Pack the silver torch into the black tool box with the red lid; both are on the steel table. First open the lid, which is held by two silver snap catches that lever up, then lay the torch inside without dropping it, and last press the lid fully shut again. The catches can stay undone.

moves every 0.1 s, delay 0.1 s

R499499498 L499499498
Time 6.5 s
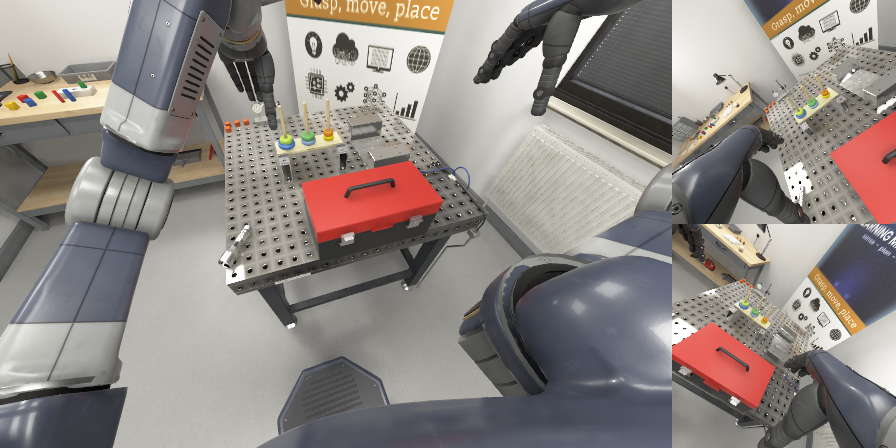C552 R567534347500600500470500595096t515488623i521606624m504606625r487607622l472604602e612546298 L468548361500600500530500405096t515512623i521394624m504394625r487393622l472396602e432551302

R499504499502499501500e503506496 L503503497502501500500
R498512501505497503500e508514488 L508509494506503500500
R497522502508495505500e513527479 L514517492510505500500
R497530504512493508500e512542476 L520523490514507500500e496517500
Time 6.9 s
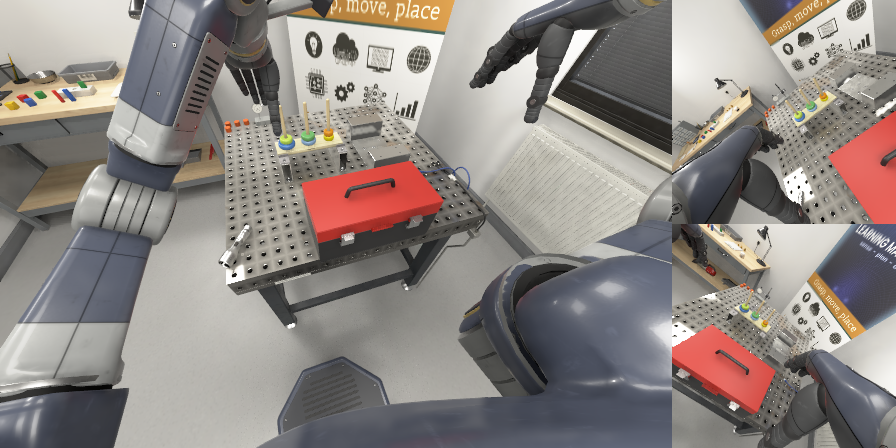C552 R567538348497600505467495594096t515488623i521606624m504606625r487607622l472604602e614549295 L471551360500600506528506404096t515512623i521394624m504394625r487393622l472396602e431554302

R496534504514492509500e506556480 L523527489516508500500e492539494
R496535505514492509500e497564485 L523528488517508500500e495543493
R496536506514491509500e486571489 L524528488516508500500
R495537506514491509500e477573489 L523529489516508500500
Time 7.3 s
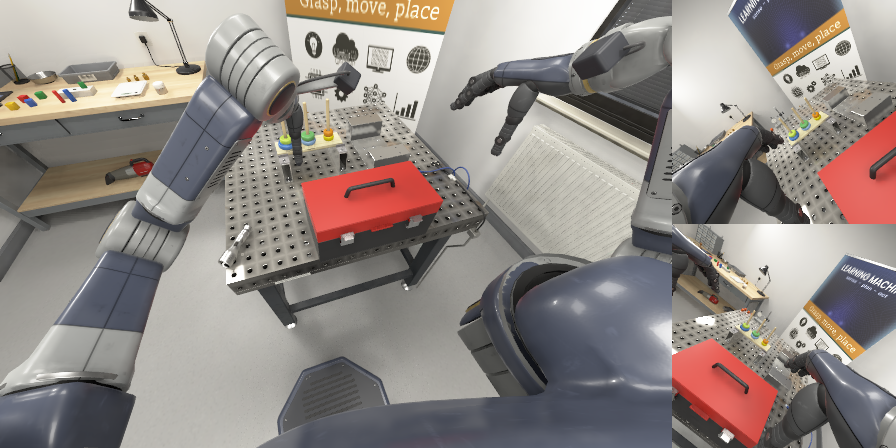C552 R565553352482596523458472586096t515488623i521606624m504606625r487607622l472604602e616571287 L481563357501596529516529406096t515512623i521394624m504394625r487393622l472396602e427569300

R495536506514492509500 L523529489516509500500
R496536505514492509500 L523529488516509500500
R496536505514492509500 L524528488516508500500
R496537505513492509500 L524529488516508500500
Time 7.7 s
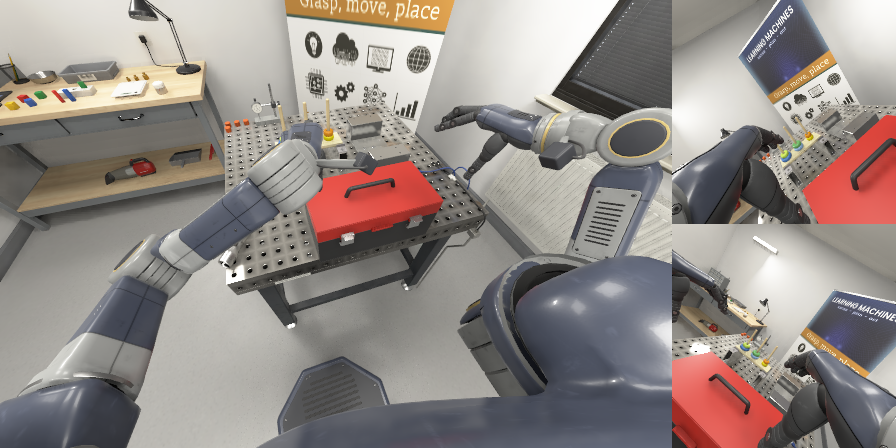C552 R563569355465585539454448572096t515488623i521606624m504606625r487607622l472604602e604601280 L492575354505586551504551414096t515512623i521394624m504394625r487393622l472396602e424584294

R496537506513491509500 L524529489516509500500e493528480
R496537507514491509500 L523529489516509500500e493526480
R496538507514492509500 L523530490517508500500e495525479
R496540508514492509500 L523531490517508500500e497524479
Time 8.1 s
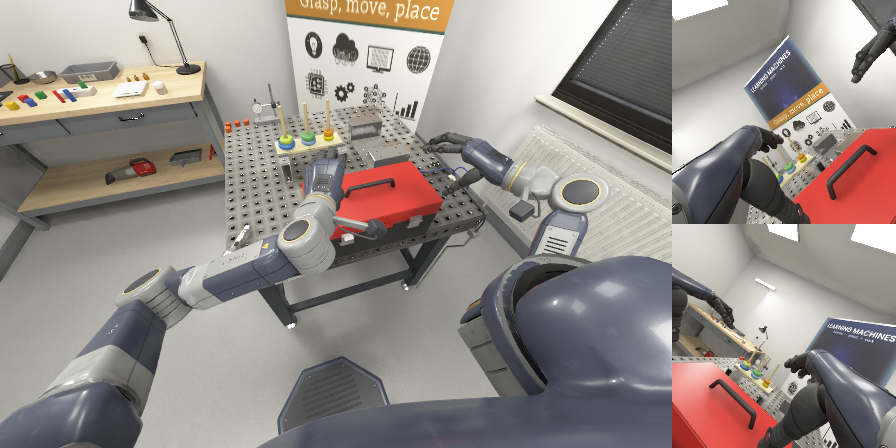C552 R560585359448570549454429553096t515488623i521606624m504606625r487607622l472604602e585620272 L503587351513571569494570429096t515512623i521394624m504394625r487393622l472396602e422597286

R496543508512493507500 L520536492515508500500e497522479
R496547508509494505500 L515543497512506500500e498521479
R497542507506496503500 L509540500507504500500e500515483
R497531505 L503530501503502500500e500509490
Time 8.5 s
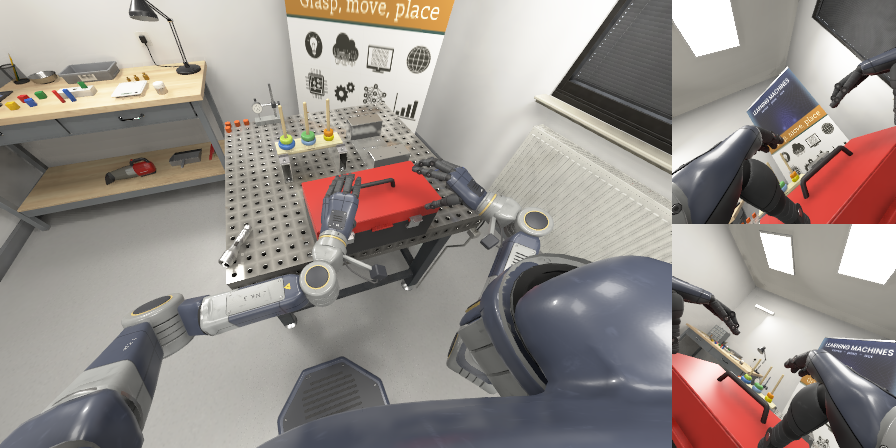C552 R559604364436555554458417537096t515488623i521606624m504606625r487607622l472604602e571627268 L511604349520556581487583446096t515512623i521394624m504394625r487393622l472396602e421607277

R498517502 L499517501
R499506500 L498506500
hold
hold
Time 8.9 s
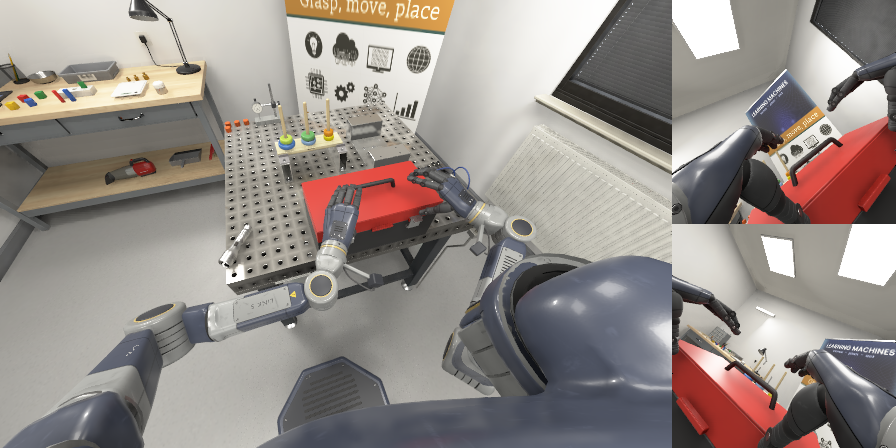C552 R558610365436555554458416535096t515488623i521606624m504606625r487607622l472604602e569627267 L512610350521555581487584447096t515512623i521394624m504394625r487393622l472396602e421610274

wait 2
L499499499
R499498498 L498498499
L498498498
R499498498
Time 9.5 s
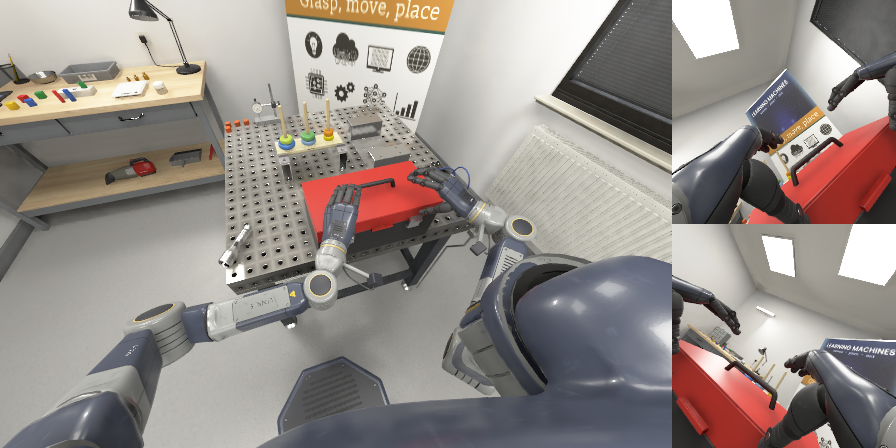C552 R558610365436555554458416535096t515488623i521606624m504606625r487607622l472604602e569627267 L511610350520555581487584447096t515512623i521394624m504394625r487393622l472396602e421610274

hold
hold
R500508499 L500508500
R501516500501500500500 L501516501500501500500
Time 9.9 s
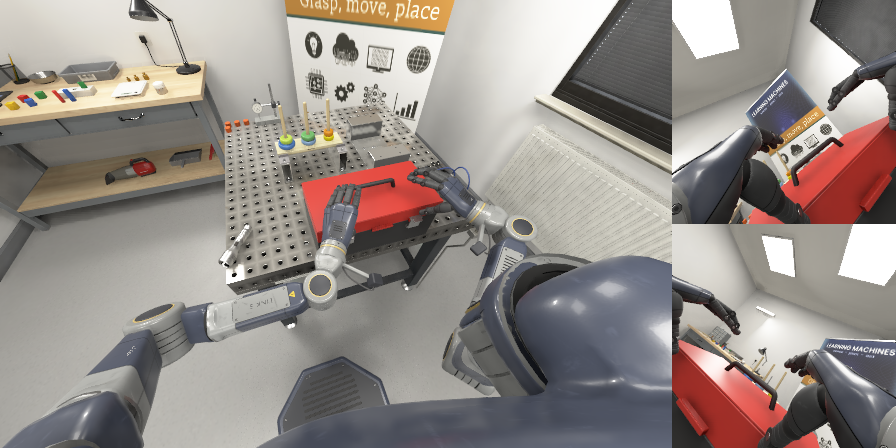C552 R558610365436555554458416535096t515488623i521606624m504606625r487607622l472604602e569627267 L511610350520555581487584447096t515512623i521394624m504394625r487393622l472396602e421610274

R500516499 L501517500
R500513498 L500513498
R501510494 L501510493
R502509490 L502510489
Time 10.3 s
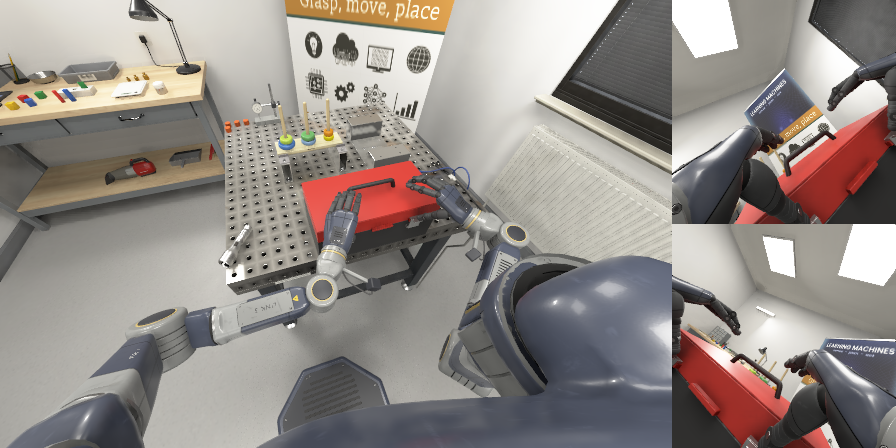C552 R559617365436554555459416535096t515490624i521606624m504606625r487607622l472604602e567628267 L512617350521554581486584447096t515510624i521394624m504394625r487393622l472396602e422611272

R502512487t501496499 L504512488t501504499e502504496
R503514487t500495499 L503514488t500505499e503504496
R502518489500500501500 L503518490
R502520491t499497499 L502520492t499503499
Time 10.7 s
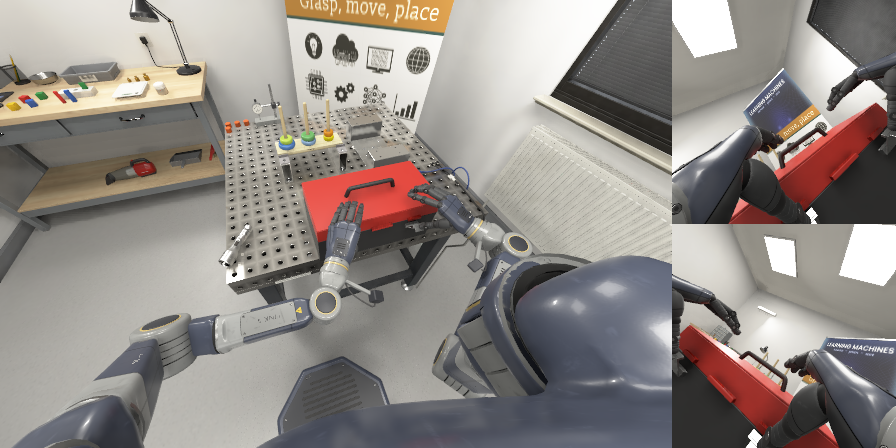C552 R560622360436555555458416535096t516487623i521606624m504606625r487607622l472604602e564629265 L514622345521555581486583447096t516513623i521394624m504394625r487393622l472396602e422613270

R501518493 L501518493501500500500
R500515495t498500500 L500515495t498500500
R500509497t498501500 L500509497t498499500
Lt499498501
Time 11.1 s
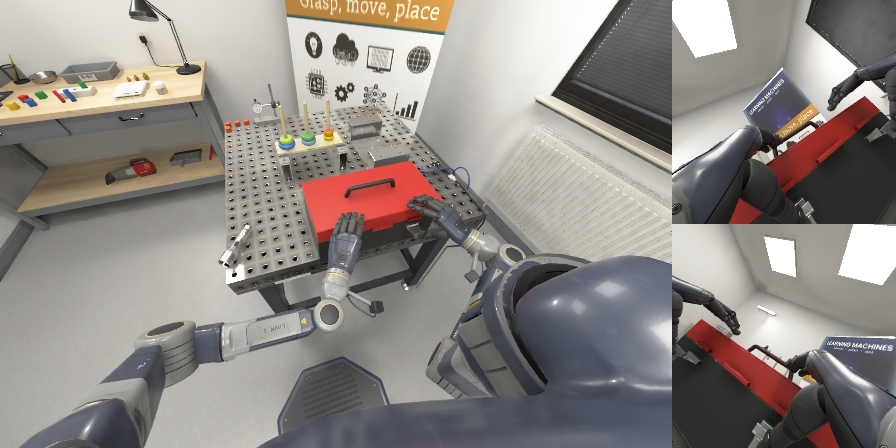C552 R561629357436554555459416535096t516485622i521606624m504606625r487607622l472604602e561630263 L515629342521555581486584447096t516515622i521394624m504394625r487393622l472396602e424616267

Rt498502501
Lt499498501
L498499498
R499499498t499502501 L496497489t499498501
R499499495 L492494480500498499500t499498501
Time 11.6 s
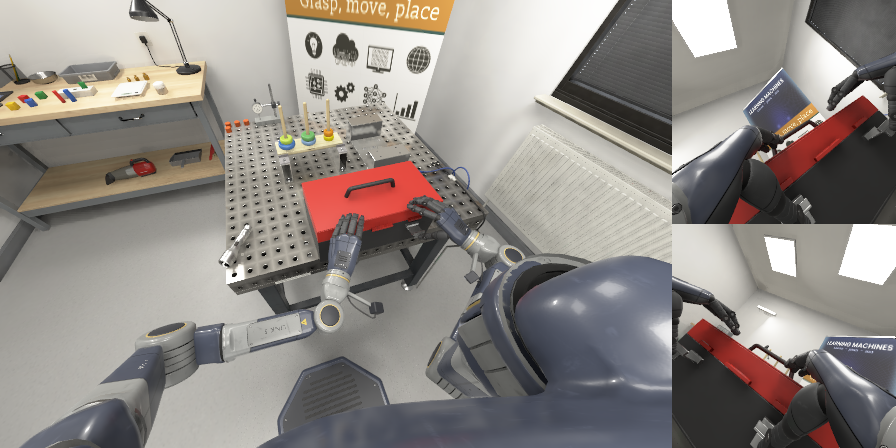C552 R561629357436554555459416535096t515486623i521606624m504606625r487607622l472604602e561630263 L515630342521555581486584447096t515513623i521394624m504394625r487393622l472396602e424616267

R499499493t499502501 L481492481497493498500t500499500e492505485
R498498491 L471492486493488496500t501500500e493506483
R497498490t501500500 L466492491492485495500
R495498489 L465492493492484495500
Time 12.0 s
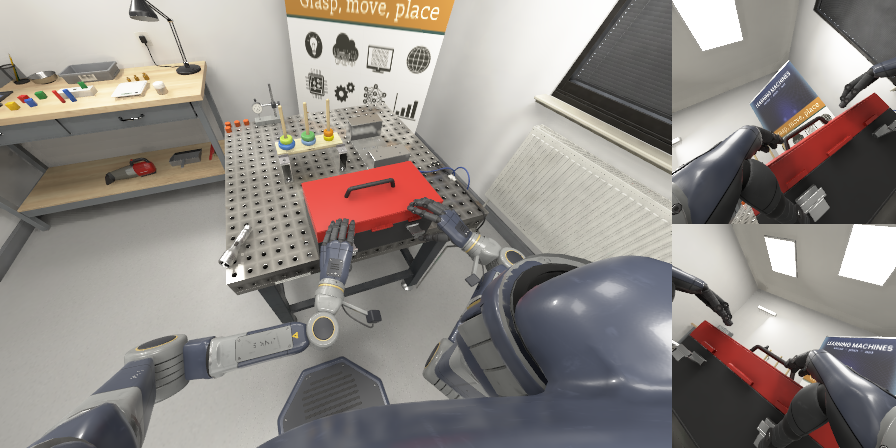C552 R561629354436554555459416535096t514488623i521606624m504606625r487607622l472604602e559630262 L507627335515558580494581442096t515511623i521394624m504394625r487393622l472396602e420618261

R491498490 L465492494492484495500
R488497492 L465492494491484495500t500491501i500504501m500504500r500504500l500503502
R485497494 L465492493491484495500t500483501i500512501m500512500r500512500l500509505
R484498495t500506501i500496501m500496500r500496500l500497502 L465492493492485495500i500512501m500512500r500512500
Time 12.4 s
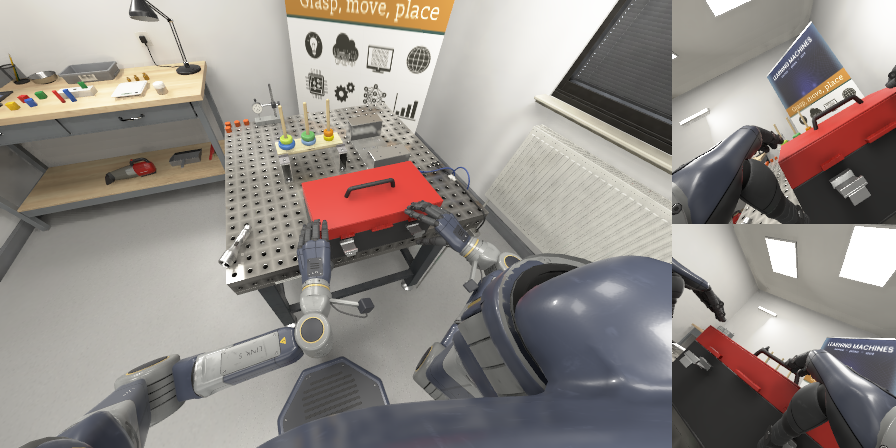C552 R558629351436554555459416535096t515488623i521606624m504606625r487607622l472604602e554631260 L491624332502567574516573433096t515511623i521395625m504394625r487394622l472396602e420621252

R484498495t500512501i500488501m500488500r500488500l500491505 L465492494492485495500t500487500i500512500m500512500r500512500l501509504e503504490
R484498496501500501500t500508501i500491501m500488500r500488500 L465493496492484496500i500511500m500512500r500512500l501510503
R483499498t500504501m500495500r500495500l500496502 L466494498492484496500t500492500i500511500m500512500r500512500l501509502
R483499500501500501500i500498500m500497500r500497500l501498501 L466496501492484495500t500493500i500501500m500501500r500506500l500505501
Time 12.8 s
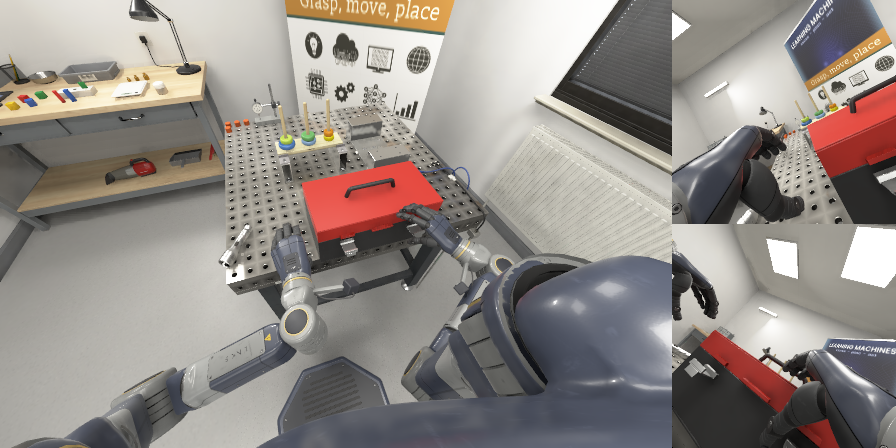C552 R551628349436553555459415535085t515496624i521595626m504597625r488597622l472597606e547631258 L476621330491576564537562431068t515493624i521411626m504410625r488409622l473408608e422624247

R484499501502500502500 L466499505492485495500t500483499i500504500m500501500r500503500l500503500
R484500501502500502500t499499499 L466500508492485495500t500499500i500501500m500501500r500503500l500504500e505499509
R483500502502500502500t499502499 L466502512492484495500t500491499i500509499m500506499e501495518
R483500502502500502500t500503500 L466504516492484495500t500506501i500502500m500503500e499493522
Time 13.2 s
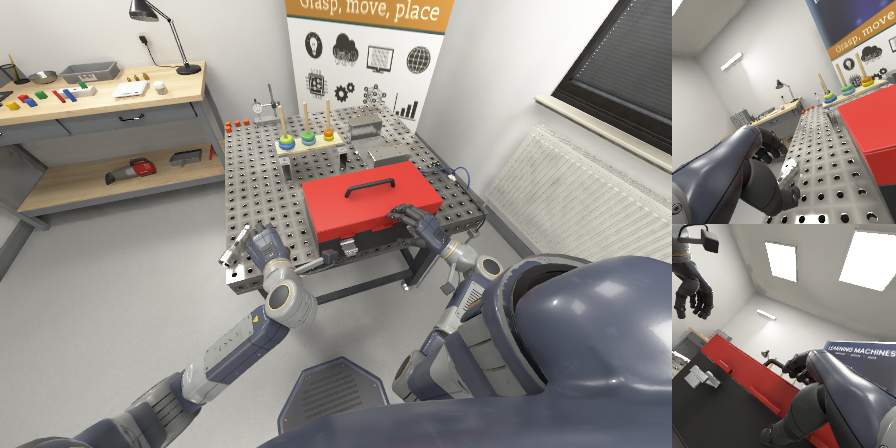C552 R544628350435551556461414533082t515497625i521594626m504594625r488594622l473595607e543630257 L461621331484585551557550435050t515480624i521417626m504414625r488417622l473415609e426625247

R484500502502500502500t500499500 L467507519492485496500i500501500m500503500e497491524
R486500501502500502500t500504501i500497500m500498500 L467508521492485496500
R487500502502500502500t500502500i500499500m500499500 L466508522492485495500t500503500
R488499504t500505500i500498500m500499500 L466508523492485495500
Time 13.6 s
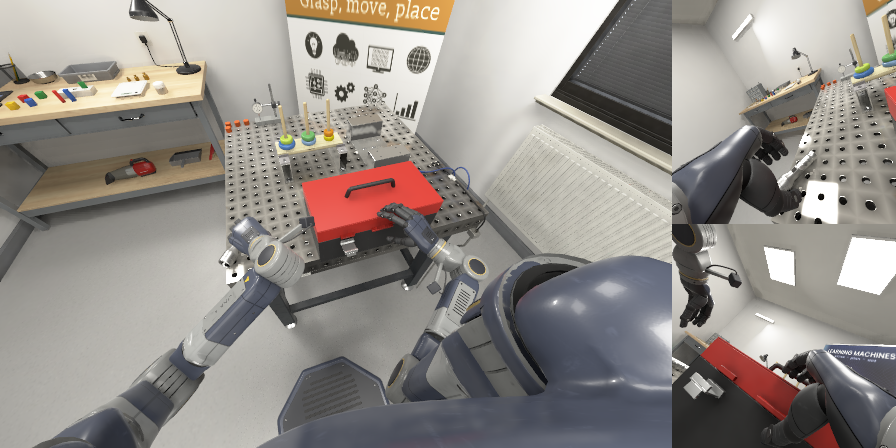C552 R537628351433547557464412531080t515498625i521593626m504593625r488594622l473595607e539630255 L446624339480591536574538445051t515485625i521420625m504419625r488419622l473417609e425622256

R491499505501500501500t500510500i500496500m500497500 L466509523492484495500
R494499505t500499499i500501500m500501500 L467509523492484495500
R495499505 L467508523492485495500
R496499504 L466510523492486496500
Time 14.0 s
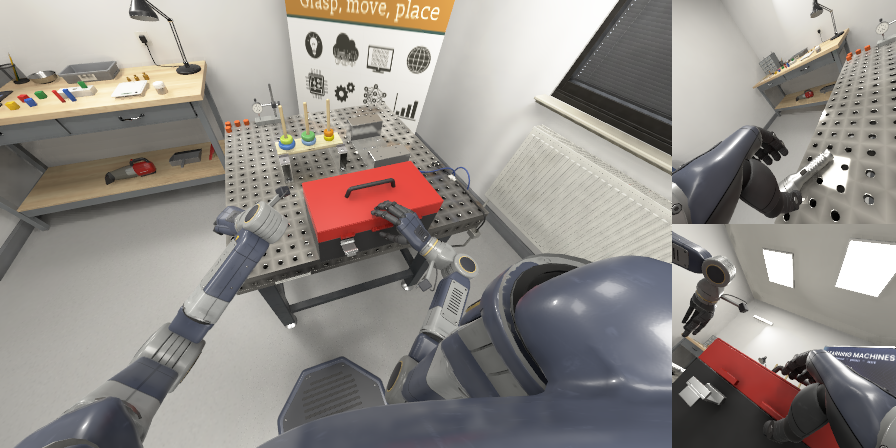C552 R533628353432545558465411529069t515506625i521590626m504591625r488594622l473595607e539630254 L431629349482596519588525460052t515487625i521420625m504419625r488419622l473417609e424616267

R497499504t500497500 L468516521493486496500
R498499504 L473522517494488496500e501484519
R499499502 L484523510497493498500e501491510
R499499501 L493520503
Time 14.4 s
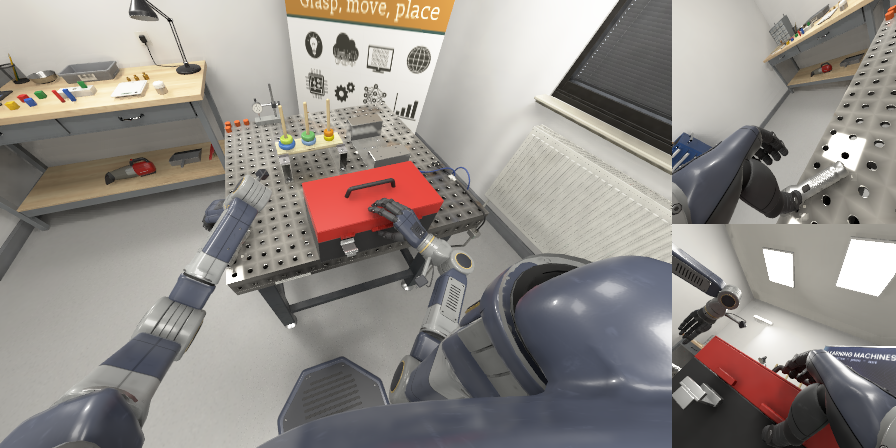C552 R531628356433546558465411529078t515500624i521593626m504593625r488594622l473595607e541630254 L418636357486599504596515477052t515487625i521420625m504419625r488419622l473417609e424608277

L499512499500499500500
hold
R500499499
hold
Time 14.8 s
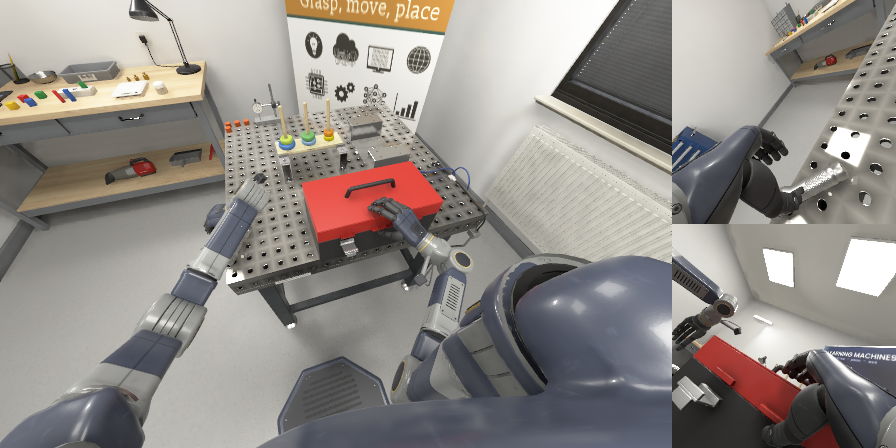C552 R531628356433545558465411529078t515500624i521593626m504593625r488594622l473595607e542630255 L416642358486599503597514480052t515487625i521420625m504419625r488419622l473417609e425608277

hold
hold
L500500498
hold
L500500499
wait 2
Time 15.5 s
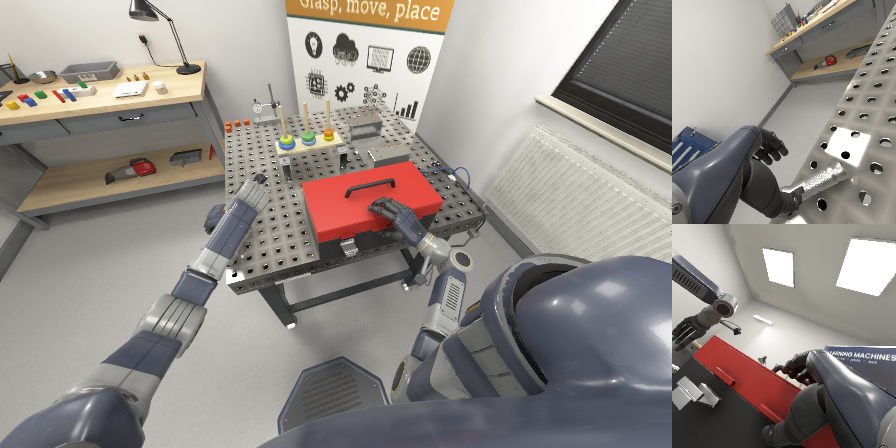C552 R531628356433545558465411529078t515500624i521593626m504593625r488594622l473595607e542630255 L416642358486599503597514480052t515487625i521420625m504419625r488419622l473417609e425608277

R500491499 L500509499500501500500t500499500r500502500l500502500
R500482500 L499520500t500495500i500503500m500501500
R499471502 L499528499500501500500t500498500i500502500m500502500
R499462505t500503500 L499530499t500494499i500503500
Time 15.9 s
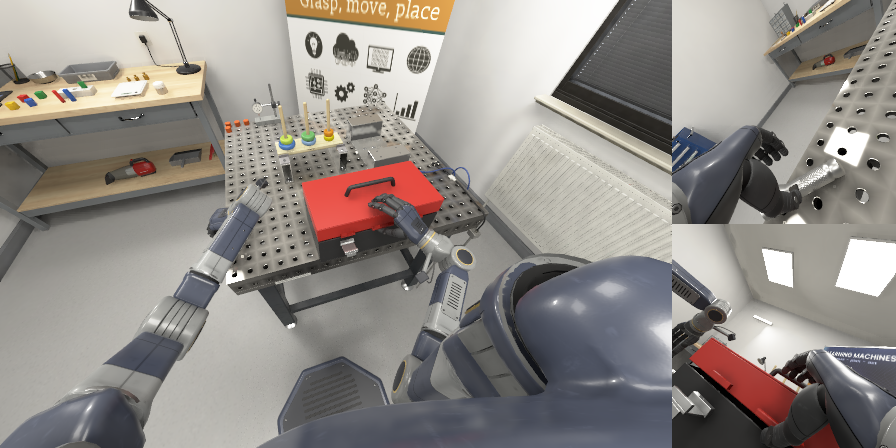C552 R531623357433546558465411530081t516497624i521593626m504593625r488594622l473595607e542630255 L416648359486599503597514479049t515484625i521421625m504420625r488421622l473419609e426609276

R500458509t499505500 L499526499t500501500i500501500
R501459514 L500518499501500500500m500501500
R503464519499500499500t497505501 L501514499i500499500
R503469522496500496500 L501511499t500496500i500504500m500504500r500504500l500505500
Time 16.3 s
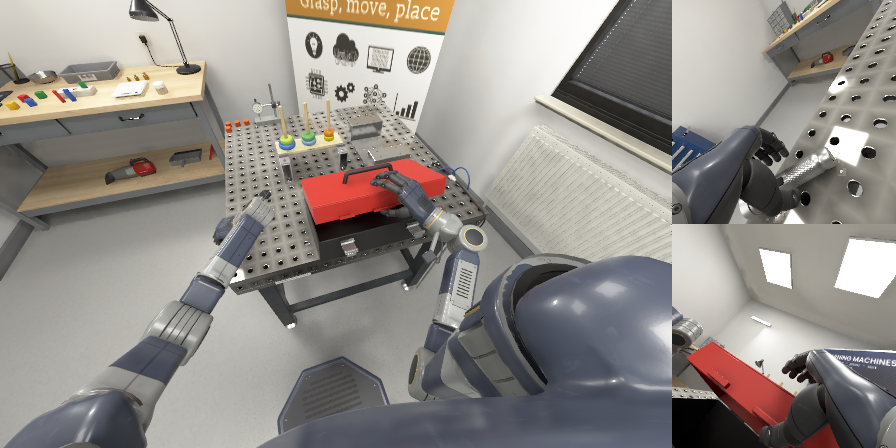C552 R531606362433546558465411530079t517499624i521593626m504593625r488594622l473595607e551631259 L416658359486599503597514478047t515484625i521422625m504421625r488421622l473419609e428611275

R501476524494500492500t496505501 L500506499i500505500m500505500r500505500
R499482525492500490500e546487532 Lt500495500i500505500m500505500r500505500l500505500
R496484526491502490500e543483534 Lt500495500i500505500m500505500r500505500l500505500
R494485527491504490500t497503500e536479536 Lt500496500i500505500m500505500r500505500l500505500
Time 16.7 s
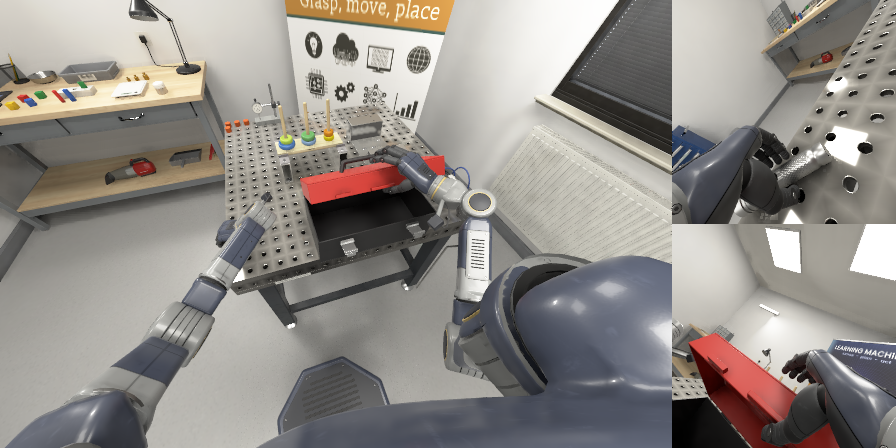C552 R531597373439560551454420539077t515501625i521593626m504593625r488594622l473595607e569627271 L416661359486599503597514478038t515480625i521427625m504427625r488426622l473424609e428612274

R492486529492506490500 Lt500496500i500505500m500505500r500505500l500505500
R491487531492508491500 Lt500496500i500505500m500505500r500505500l500505500
R490487532492509492500t499500500 Lt500495500i500505500m500505500r500505500l500505500
R490489532492509492500 Lt499500500i500505500m500505500r500505500l500505500
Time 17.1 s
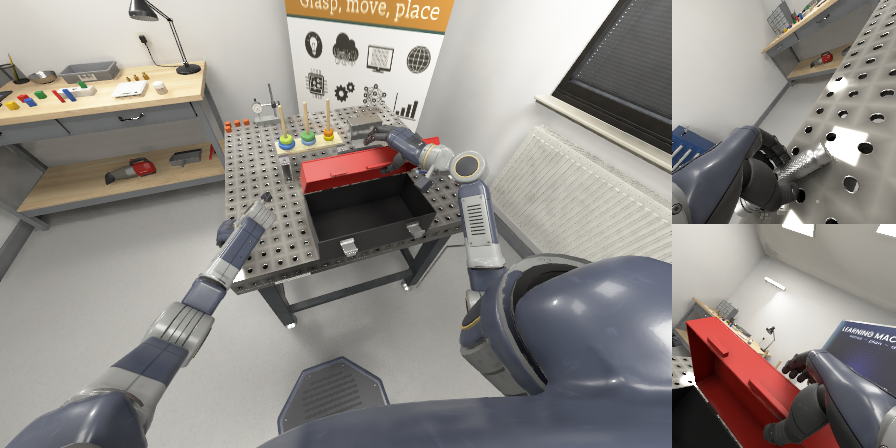C552 R528591386453575547448433554075t513503625i521593626m504593625r488594622l473595607e582617287 L416661359486599503597514478028t515476625i521433626m504432625r488432622l473431609e428612274

R491493528492510492500t500499500 Lt500494498i500503499m500501499r500506500l500505500
R492496523492510493500t500499499 Lt501481494i500508497m500503498r500502499
R493498521491509494500t501498500 Lt503469489i499513495m500505497r500504499
R494499521491509494500t502498500e498474529 Lt503467487i499516494m500508497r500505498
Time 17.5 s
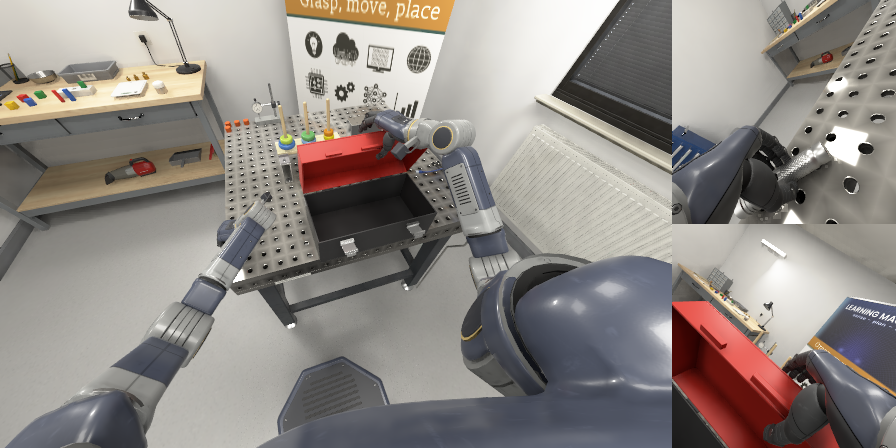C552 R525589398469585542450447569076t513502624i521593626m504593625r488594622l473595607e585606302 L416661358486599503597514478025t515474624i521435625m504434625r487434622l473436609e428612274

R494499523491510493500 Lt503470489i499517494r500505498
R493500526491510493500 Lt502471489i500518494r501505498
R491502528490509494500
R491503529490508495500 Lr501504499
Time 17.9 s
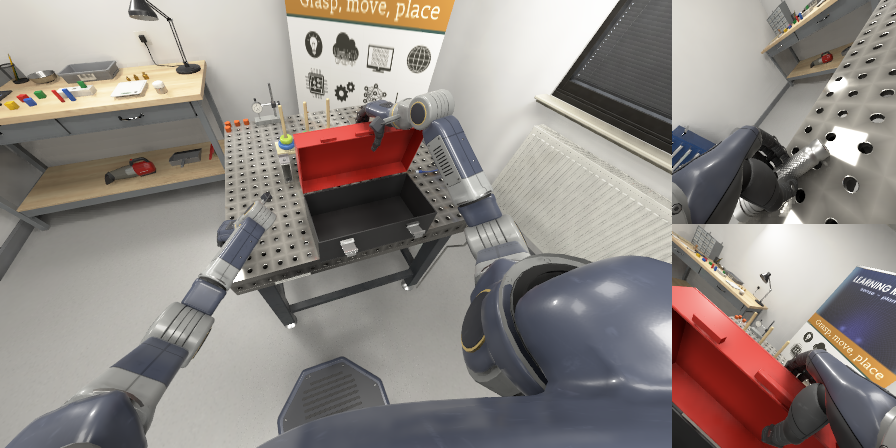C552 R523590409483593532456463582078t515500625i521593626m504593625r488594622l473595607e582594315 L416660358486599503597514478023t517472624i521434625m504434625r487435621l473437609e428612274

R492504528490506495500
R493506526491503495500
R494506519493501497500
R496504511496501498500
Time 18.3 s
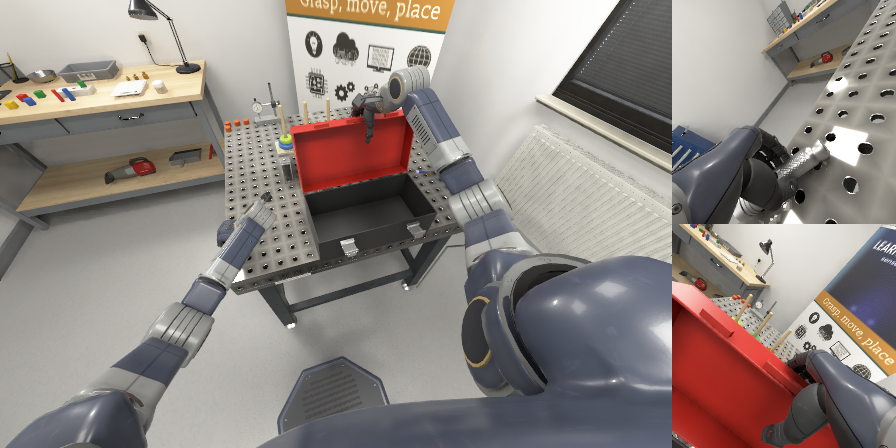C552 R520592421492598519460479589079t515500625i521594625m504593625r488594622l473595607e573581326 L416660358486599503597514478023t517472624i521434625m504434625r488435622l473437609e428612274

R498502503498500499500
Ri500498500
Lt500471489
hold
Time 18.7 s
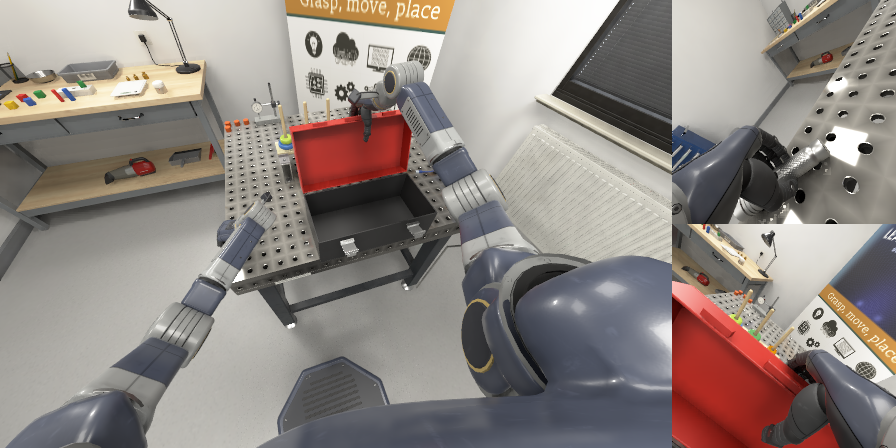C552 R519593423493598516460483590079t515500625i521594625m504593625r488594622l473595607e569577329 L416660358486599503597514478023t517472624i521434625m504434625r488435622l473437609e428612274

Ri500498500 L500497499
R500499498 L500488499
L501477499500501500500
L506469499500505500500e493494503
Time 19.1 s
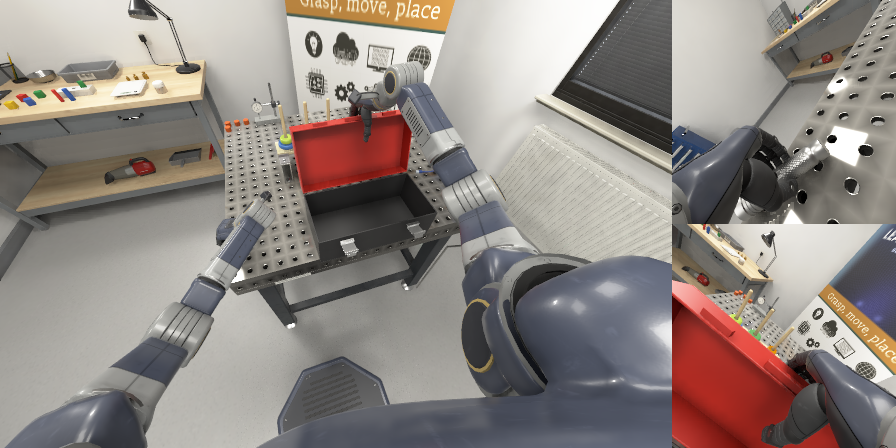C552 R519593423493598516460483590078t515500625i521593625m504593625r488594622l473595607e569578329 L416657358486599503597514478023t516472624i521434625m504434625r488435622l473437609e428612274

L514465501499509500500
L521466502499513500500
Ri500499501 L527470503499517499500
L529472503499518499500
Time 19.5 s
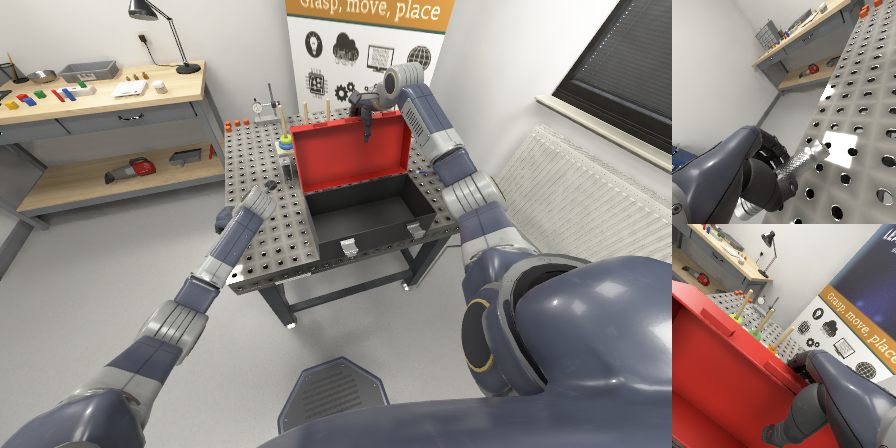C552 R519594423493598516460483590078t515500625i521593625m504593625r488594622l473595607e569578329 L423644359487599505592514463023t516472624i521434625m504434625r488435622l473437609e426610274

L530472504499519499500
L530472504499519499500t499471489r500505498
Ri500497500 L529472504498518499500
L529473504498518499500
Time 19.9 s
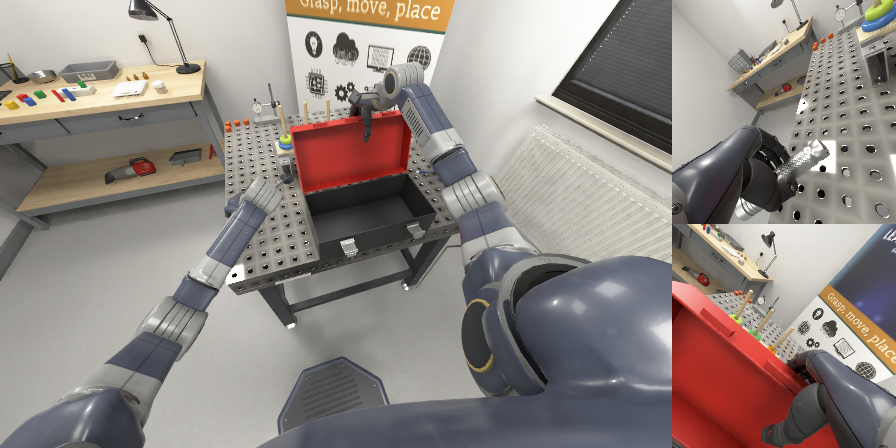C552 R519594424493598516460483590079t515500625i521594626m504593625r488594622l473595607e569578329 L436632362490599506578512439023t516472624i521434625m504434625r487435622l473437609e425609276

Ri500497500 L530473504499519499500e499489512
L533477504499519499500e500488512
L535481505499518499500
L538486506499518499500
